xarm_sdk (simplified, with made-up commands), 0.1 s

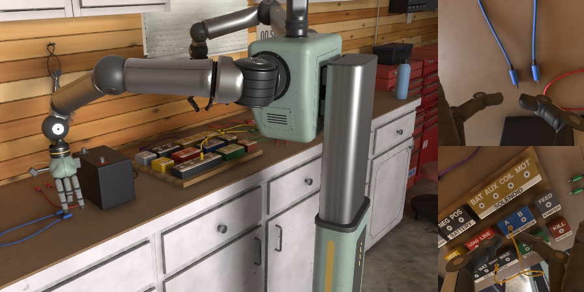R 564 -286 203, -2 -2 -100, -66 -75 3, 23, tips 0 -21 145, 23 99 132, 0 20 147, -23 102 129. L 630 390 55, -10 5 -99, 85 -51 -11, 20, tips 0 20 129, 23 -101 131, 0 -18 131, -23 -101 131. Base. Camera -398 1199 658, 48 -81 -33, -86 -51 -2
right.set_servo_cartesian([564.2, -286.1, 203.0, 178.2, 0.1, -41.5])
right.set_gripper_position(156)
right.move_thumb(0.0, -21.3, 144.7)
right.move_index(23.0, 99.0, 132.3)
right.move_middle(0.0, 19.5, 146.5)
right.move_ring(-23.0, 102.5, 128.9)
left.set_servo_cartesian([629.7, 389.7, 54.8, -173.4, 0.5, 59.0])
left.set_gripper_position(134)
left.move_thumb(0.0, 19.8, 128.8)
left.move_index(23.0, -101.0, 130.6)
left.move_middle(0.0, -17.8, 131.0)
left.move_ring(-23.0, -100.6, 131.0)
base.move(0.0, 0.0, 0.0)

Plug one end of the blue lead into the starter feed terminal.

right.set_servo_cartesian([564.1, -286.1, 203.1, 178.1, 0.1, -41.5])
right.move_thumb(0.0, -20.9, 144.4)
right.move_index(23.0, 103.3, 128.1)
right.move_middle(0.0, 19.2, 146.6)
right.move_ring(-23.0, 103.3, 128.4)
left.set_servo_cartesian([630.5, 389.7, 49.8, -173.4, 0.5, 59.0])
left.set_gripper_position(133)
left.move_thumb(0.0, 20.2, 128.5)
left.move_index(23.0, -103.5, 129.1)
left.move_middle(0.0, -17.7, 131.0)
left.move_ring(-23.0, -103.3, 128.4)
base.move(0.0, 0.1, 0.0)
